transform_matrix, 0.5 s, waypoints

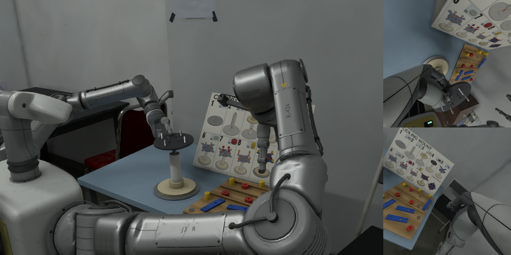R 501 -375 238, 0 0 -100, 100 0 0, 104, tips 9 -10 133, 25 112 135, 7 113 135, -11 113 131. L 580 78 186, -50 -86 8, -10 15 98, 0, tips 19 -50 132, 26 -68 134, 6 -66 133, -11 -47 60. Base. Camera -252 -830 611, 68 66 -31, 68 -73 -5
right matrix: -0.001 1.000 -0.002 0.501 1.000 0.001 0.000 -0.375 0.000 -0.002 -1.000 0.238; gripper: 0.104; thumb: 0.009 -0.010 0.133; index: 0.025 0.112 0.135; middle: 0.007 0.113 0.135; ring: -0.011 0.113 0.131
left matrix: 0.861 -0.103 -0.497 0.580 -0.482 0.147 -0.864 0.078 0.162 0.984 0.077 0.186; gripper: 0.000; thumb: 0.019 -0.050 0.132; index: 0.026 -0.068 0.134; middle: 0.006 -0.066 0.133; ring: -0.011 -0.047 0.060
base: 0.000 0.000 0.000

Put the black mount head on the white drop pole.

right matrix: 0.000 1.000 -0.002 0.500 1.000 0.000 0.000 -0.374 0.000 -0.002 -1.000 0.238
left matrix: 0.862 -0.101 -0.497 0.581 -0.481 0.151 -0.864 0.078 0.162 0.983 0.081 0.180; thumb: 0.016 -0.078 0.116; index: 0.024 -0.057 0.131; middle: 0.006 -0.058 0.131
